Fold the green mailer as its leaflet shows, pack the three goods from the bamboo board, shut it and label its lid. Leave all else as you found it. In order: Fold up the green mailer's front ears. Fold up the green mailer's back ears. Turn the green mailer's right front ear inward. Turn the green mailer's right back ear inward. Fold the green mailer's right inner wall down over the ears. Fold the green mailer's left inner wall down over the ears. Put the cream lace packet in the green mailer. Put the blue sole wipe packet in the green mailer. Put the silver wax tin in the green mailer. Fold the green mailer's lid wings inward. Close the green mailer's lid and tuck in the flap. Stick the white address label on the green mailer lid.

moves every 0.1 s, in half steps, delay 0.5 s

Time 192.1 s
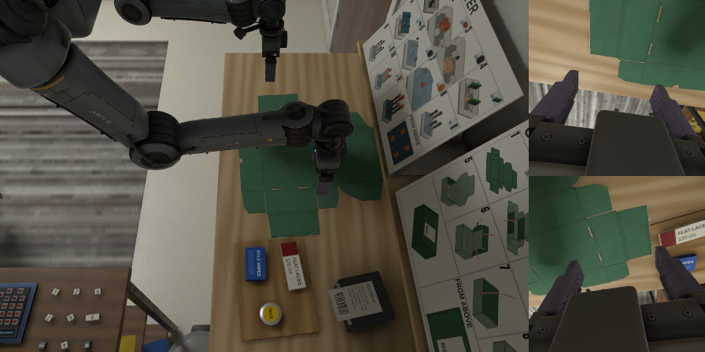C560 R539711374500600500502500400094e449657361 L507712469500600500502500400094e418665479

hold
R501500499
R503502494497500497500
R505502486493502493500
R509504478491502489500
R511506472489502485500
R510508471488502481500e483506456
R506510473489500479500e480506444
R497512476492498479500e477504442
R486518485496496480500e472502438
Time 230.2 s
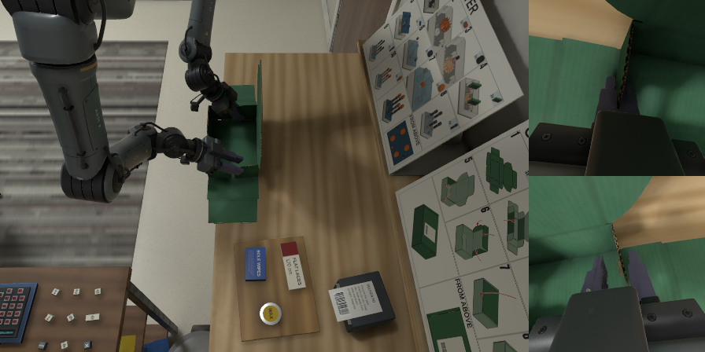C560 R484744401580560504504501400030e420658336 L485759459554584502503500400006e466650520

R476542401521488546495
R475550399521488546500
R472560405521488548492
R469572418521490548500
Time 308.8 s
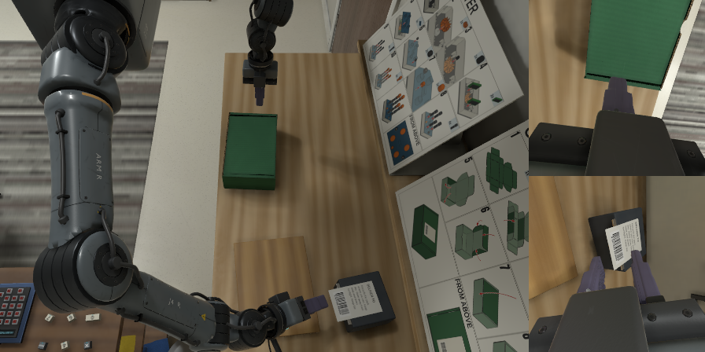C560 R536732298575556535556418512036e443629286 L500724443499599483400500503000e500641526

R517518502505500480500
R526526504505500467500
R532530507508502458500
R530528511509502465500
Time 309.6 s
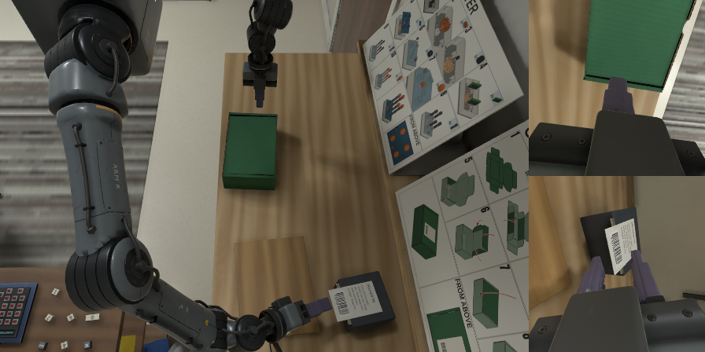C560 R541738299586536537536407509036e450646292 L500724443499599483400500503000e501642526

R519504503501502499464
R509502502
R501502501500500500500
hold
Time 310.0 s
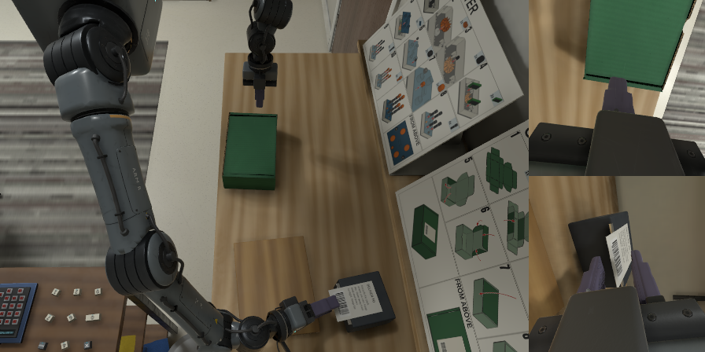C560 R548741301589526538526404506036e453660300 L500724443499599483400500504000e501642526

hold
hold
hold
hold
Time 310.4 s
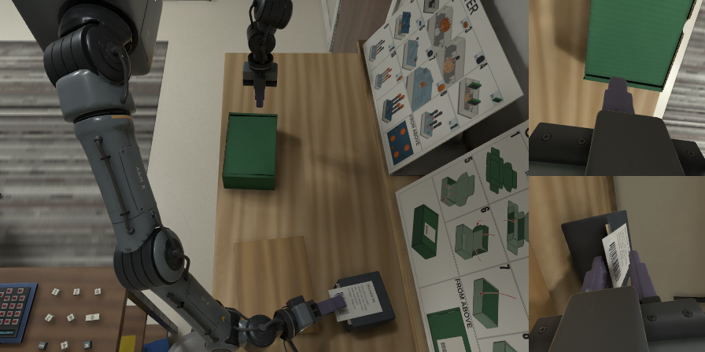C560 R550742302589525537525403505024e454661301 L500724443499599483400500503000e501642526

R499500501
R497494500
R497486500
R493478499
R489468498
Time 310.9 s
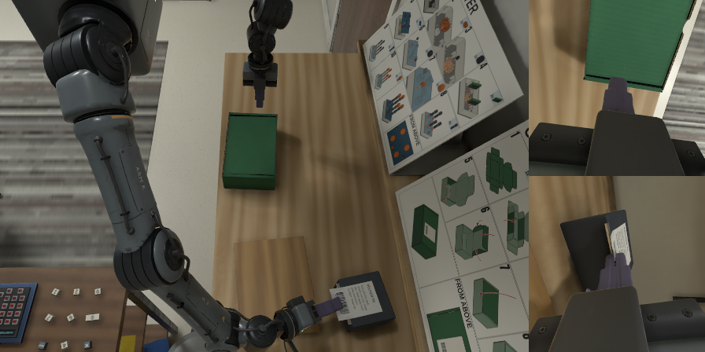C560 R550741301589525537525403506000e454661301 L500724443499599483400500503000e501642526

R488454495
R486450495
R487458496
R490470499
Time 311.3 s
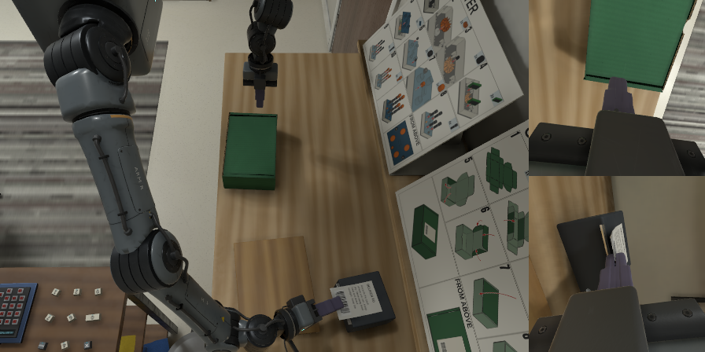C560 R550739302589525537525403505000e454657298 L500724443499599483400500503000e501642526

R497482500
hold
hold
hold
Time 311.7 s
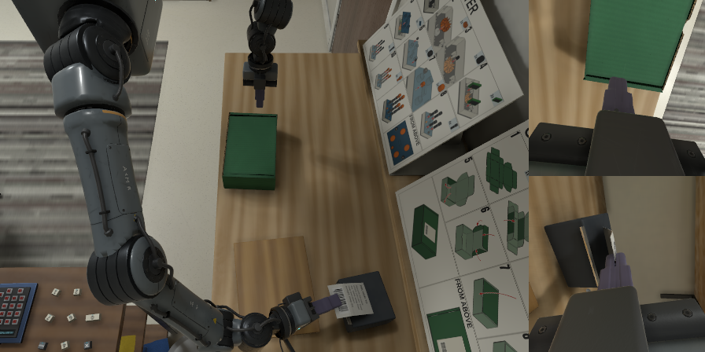C560 R547729300589526537525403506000e450646292 L500724443499599483400500504000e501642526

R477498496
R453496493500502500500
R436494502500504500500
R431494524500504500500
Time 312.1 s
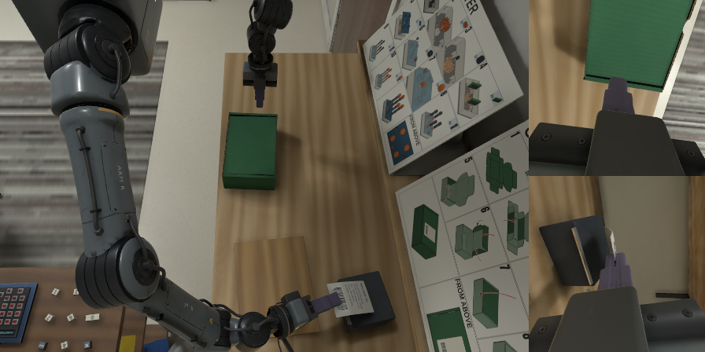C560 R546727300589525537525403506000e449644291 L500724443499599483400500503000e501642526

R442498556500506500500 L501500501
R455500583500506500500e494486495
R462502597500504500500
R463500596500504500500
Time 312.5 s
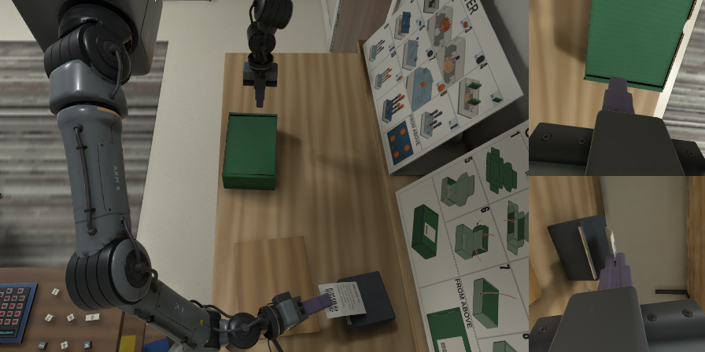C560 R537726300590526536525403505000e444640288 L500724443499599483400500504000e501642526

R460504596500504500500
R462504597501506499500
R463502598501506499500
R463502598500504500500
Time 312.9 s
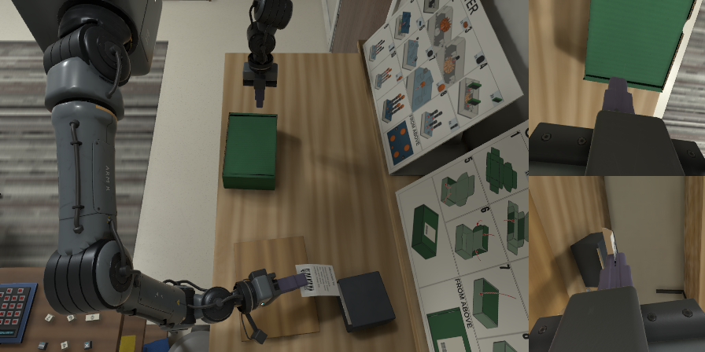C560 R526725317591526532526403504000e442637287 L500724443499599483400500503000e501642526

R462502597500504500500
R463502596500504500500e513558528
R462504597500504500500e505566534
R463502598501506499500e482574538
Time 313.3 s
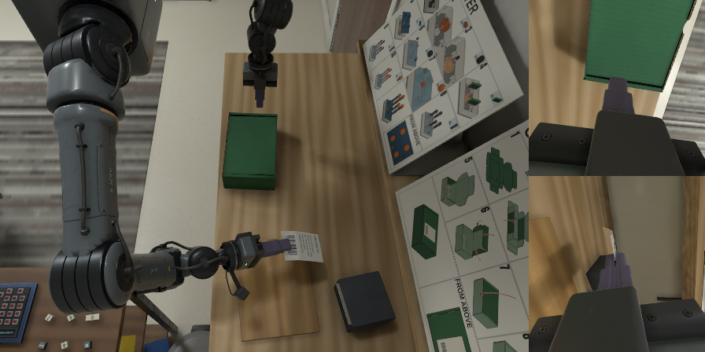C560 R518726335592526528526403503000e441640288 L500724443499599483400500504000e501642526

R462502597500506500500e461578543
R460504596500504500500e450576550
R460502596501504499500e441576557
R462502597500506500500e432574568
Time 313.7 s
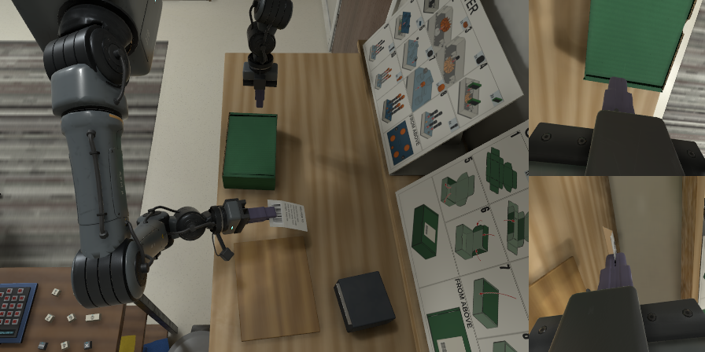C560 R509727360593526525526404502000e443655294 L500724443499599483400500503000e501642526

R462502597500506500500e424568577
R462502597500504500500e418560582
R463502596500504500500e413552591
R464502591501506499500e422540594
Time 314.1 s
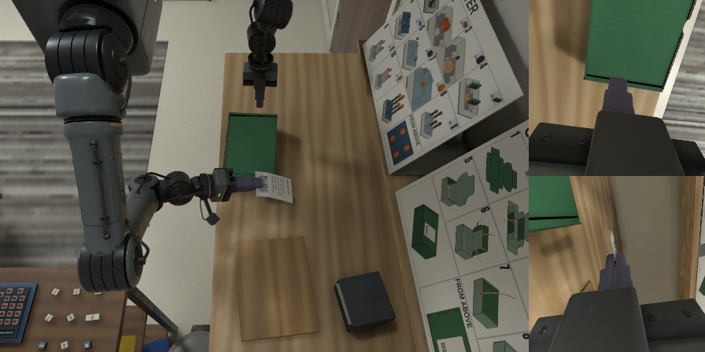C560 R500727382594525521526403501000e432672305 L500724443499599483400500504000e501642526

R469502574e442526580
R479500554500502500500e456514558
R490500526e475506531
hold
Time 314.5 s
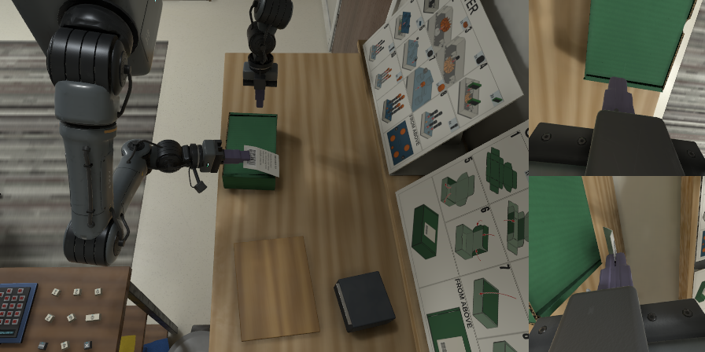C560 R492728401595526517526404500000e419683318 L500725443499599483400500504000e501642526

hold
hold
R500510500 L501504484e512490484
R497520500 L502508467499500499500e521482465
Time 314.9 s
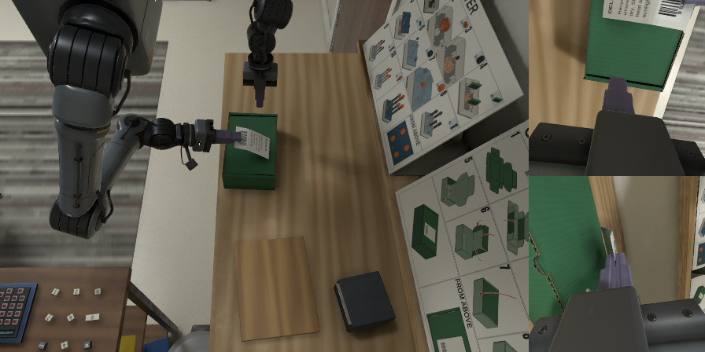C560 R486728415596526514526403499000e405689336 L500724443499599483400500504000e501642526

R497526497 L508510449500500497500e523494448
R496532499 L509514436e520510435
R493532499 L507516429500500497500e516516428
R492530500 L507516429e512514430
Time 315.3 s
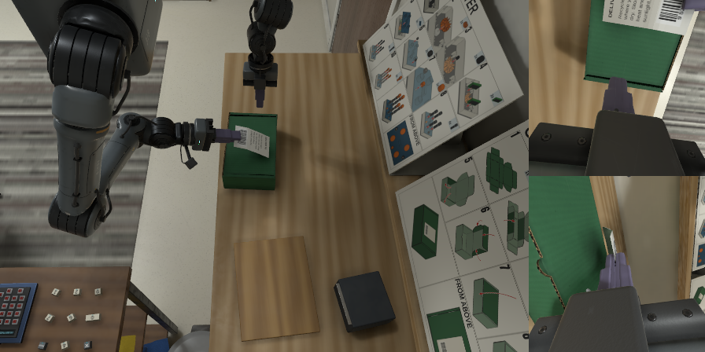C560 R486729416596526515526403499000e404690337 L500725442499599483400500504000e502641525

R493526502 L508518432500500497500e508514434
R494522500 L506522439e504516439
R497512500 L503532455e499518453
R499504501 L501542472
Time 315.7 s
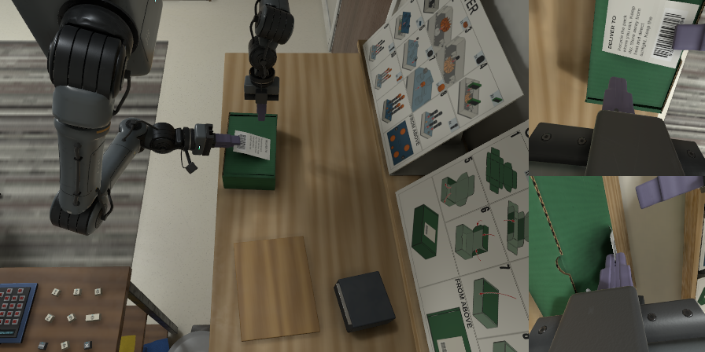C560 R485736415596525515526403499000e404690339 L502728428501599483400502504000e506642511

L501542484499500499500
L500538492e487530494
R500500500 L500528497e489526498
L500520500
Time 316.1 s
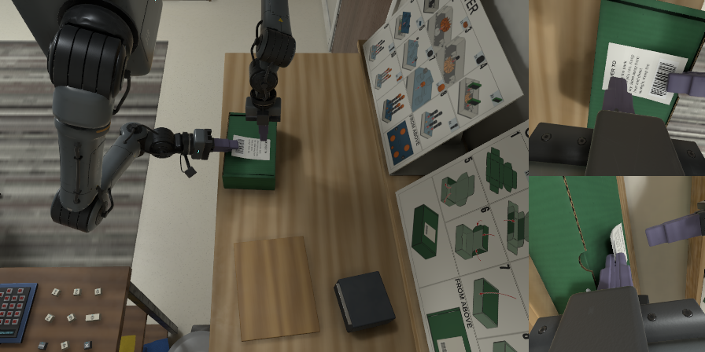C560 R484740415596525515526403499000e404691341 L503732416502598483400502504000e507645500

L501512501
R500500500500500500510 L500510500
R499498499
R497496500500500500514 L500510500
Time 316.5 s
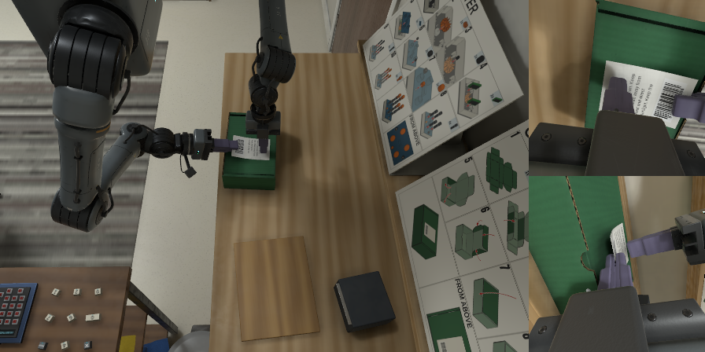C560 R484740416596526514526403499000e404691341 L503742412502598483400503504000e505651495

R497496500
hold
hold
hold
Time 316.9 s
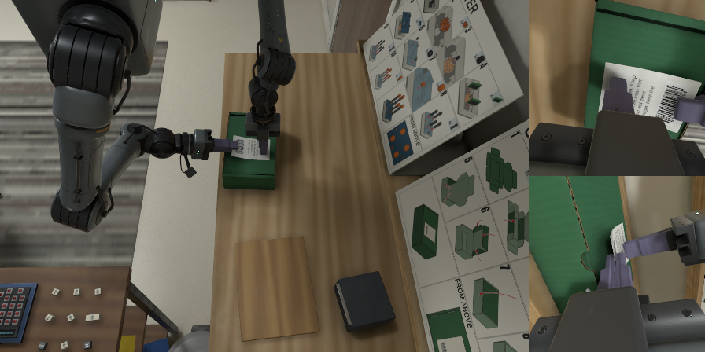C560 R484740416596526514526403499000e404691341 L503742412502598483400503504000e505652495

hold
R496500499
R490498499
R482498500
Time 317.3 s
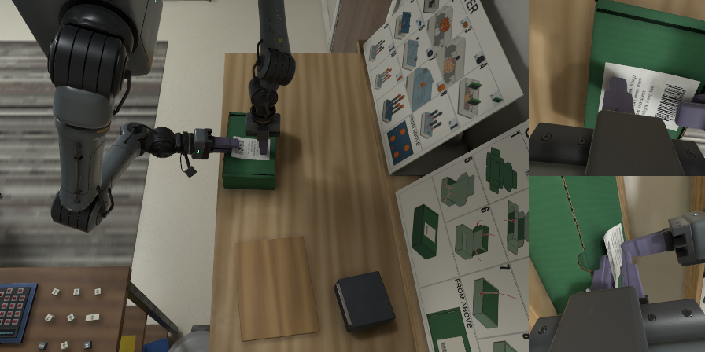C560 R484740416596525514526403499014e404691341 L503742412502598483400503504000e505652495

R473494500
R467490500500500503510e473488500 L500506500
R462480501500500508500 L497494500
R459470501501500514525 L492482500500500500512
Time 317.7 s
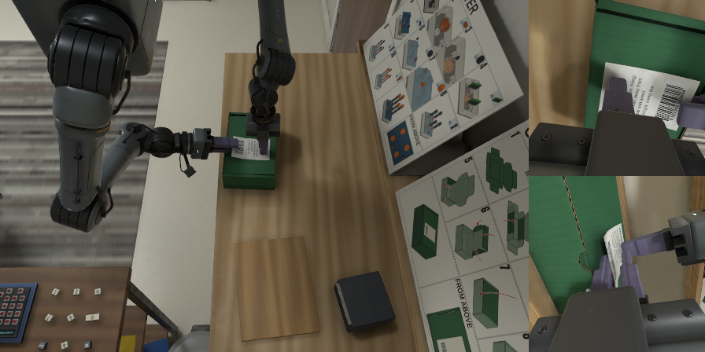C560 R483740416596526514526403499014e403691340 L503742412502598483400503504000e505652495

R456464501501500517500e464476484 L480472501
R456460501501500520530e448468489 L466472502500500500524
R460464502501500520500e454470491 L453482501
R467470500501500517500 L451494501500500500524
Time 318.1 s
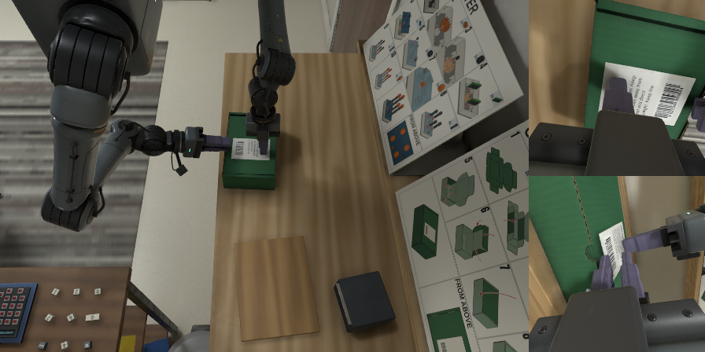C560 R476737416595529514529404499014e398688339 L503742412502598483400503504000e505652495

R483480501499500510500 L459508501
R494492500 L470520500
L485526502
L496528502
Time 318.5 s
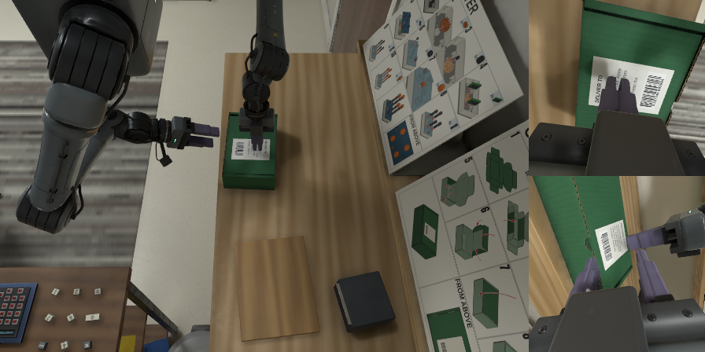C560 R466729416589542515543410499050e388682336 L496737413502598483400503503019e505651495

L500522500
L500516500
hold
hold
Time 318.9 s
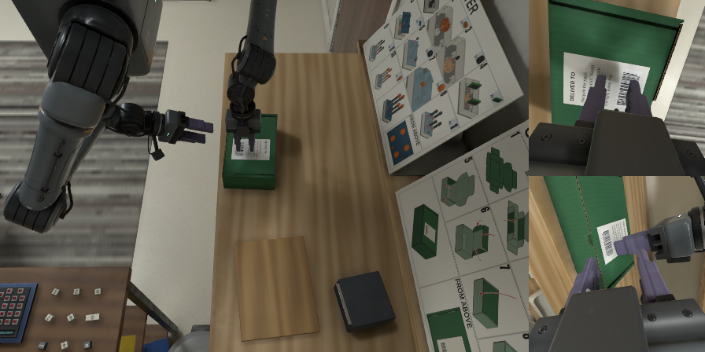C560 R464726416587546515547412499050e387680336 L489739413502598483400503504028e504654495

hold
L500496500
L500480503500500500504
L502460518
L506448538499500501512
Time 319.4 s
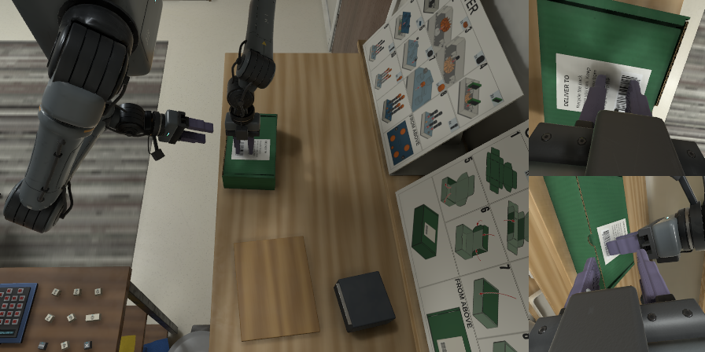C560 R464726416587546515547412499050e387680336 L489743413502599483400503504028e503656495

L508448560e517448559
L507450576500500503520e518432570
L507450582e506442580
L507450582500500503507e492454587
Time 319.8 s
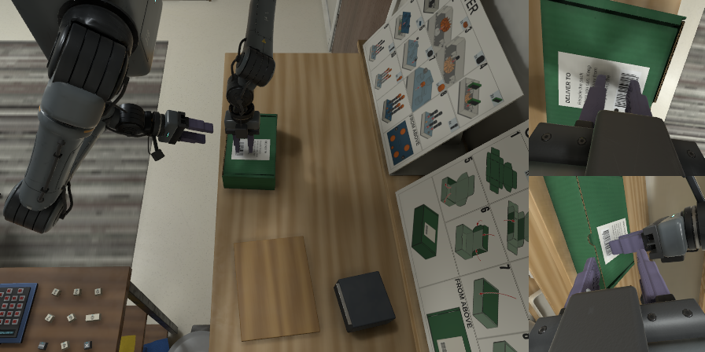C560 R464726416587546515547412499050e387680336 L489738414503598483400503504028e504654496

L507450582
L509452580501500501504e482450583
L505462566e484452563
L504474547500500503500
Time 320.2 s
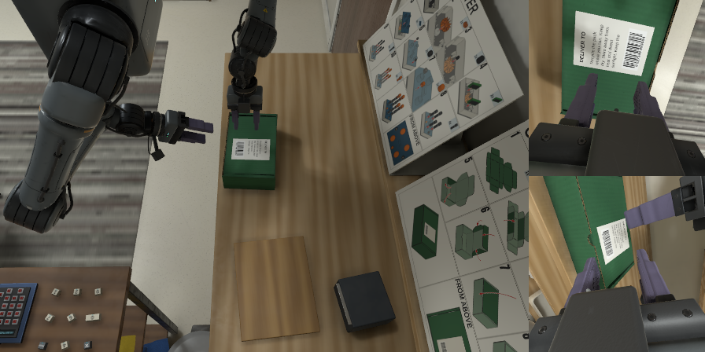C560 R464726416587546515547412499050e387680336 L491727430501598482400502503048e506642512

L501488523
hold
hold
hold
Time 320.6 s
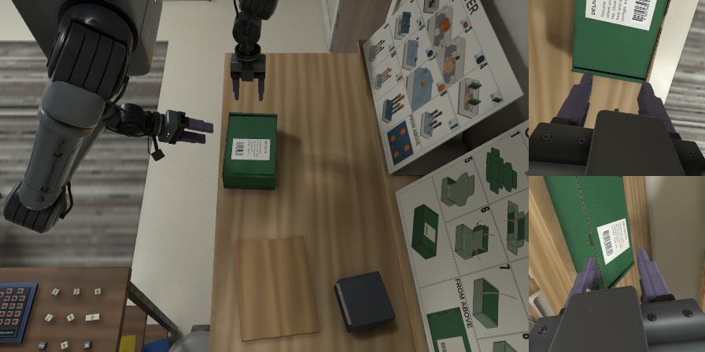C560 R464726416587546515547412499050e387680336 L492716447501598482400501503060e502631530

hold
hold
hold
hold
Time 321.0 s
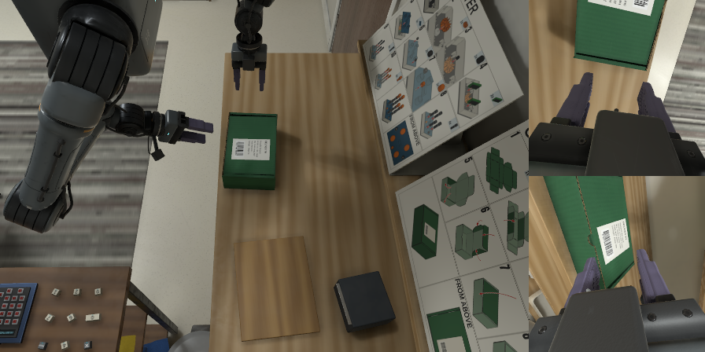C560 R464726416587546515547412499050e387680336 L493714450499598482400500503060e501630533

hold
hold
hold
hold
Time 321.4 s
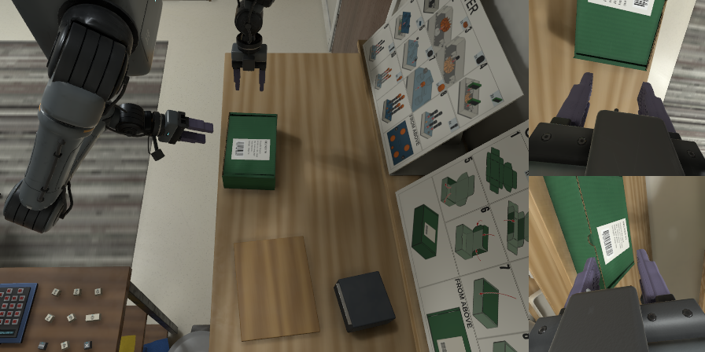C560 R464726416587546515547412499050e387680336 L493715450499598482400500503060e501630533

hold
hold
hold
hold
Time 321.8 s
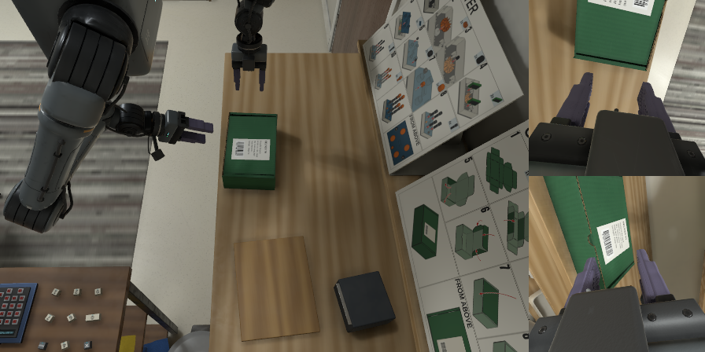C560 R464726416587546515547412499050e387680336 L493715450499598482400500503060e501630533

done
